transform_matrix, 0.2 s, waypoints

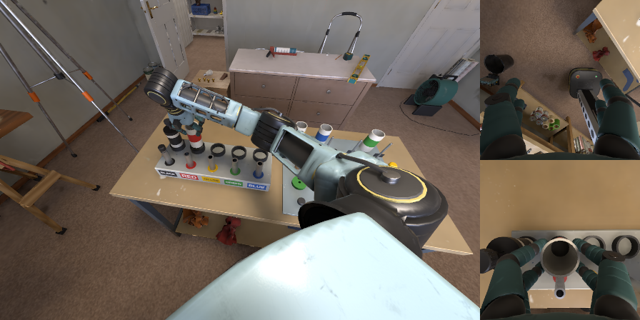R 609 -169 177, 25 -26 -93, -71 -71 0, 34, tips 19 -24 130, 19 25 131, -19 26 131, -19 -26 131. L 442 362 323, 0 0 -100, 0 -100 0, 112, tips 19 66 131, 19 -66 131, -19 -66 131, -19 66 131. Base. Head -35 52. Camera 115 -42 590, 50 -36 -79, -58 -81 0
right matrix: 0.661 -0.707 0.254 0.609 -0.659 -0.708 -0.256 -0.169 0.361 0.002 -0.933 0.177; gripper: 0.034; thumb: 0.019 -0.024 0.130; index: 0.019 0.025 0.131; middle: -0.019 0.026 0.131; ring: -0.019 -0.026 0.131
left matrix: 1.000 0.000 -0.002 0.442 0.000 -1.000 -0.002 0.362 -0.002 0.002 -1.000 0.323; gripper: 0.112; thumb: 0.019 0.066 0.131; index: 0.019 -0.066 0.131; middle: -0.019 -0.066 0.131; ring: -0.019 0.066 0.131
base: 0.000 0.000 0.000
head: -0.619 0.906

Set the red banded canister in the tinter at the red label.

right matrix: 0.665 -0.706 0.242 0.610 -0.663 -0.708 -0.243 -0.169 0.343 0.001 -0.939 0.170; gripper: 0.019; thumb: 0.018 -0.011 0.127; index: 0.021 0.001 0.123; middle: -0.017 0.002 0.122; ring: -0.017 -0.001 0.122
left matrix: 1.000 0.000 -0.001 0.442 0.000 -1.000 -0.001 0.362 -0.001 0.001 -1.000 0.323
